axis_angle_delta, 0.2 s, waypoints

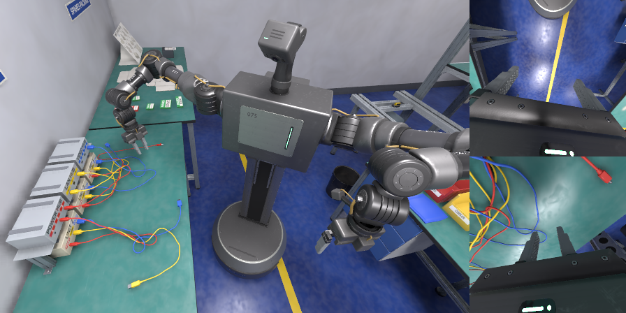R 134 -627 95, 6 22 -97, -97 23 0, 36. L 401 292 312, 0 0 -100, -49 87 0, 110. Camera 735 77 883, -67 -22 -71, -35 93 5

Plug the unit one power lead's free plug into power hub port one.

right position: -5.9 -0.9 -1.5; rotation: -0.02 0.02 1.00 19.0
left position: 0.0 0.0 0.0
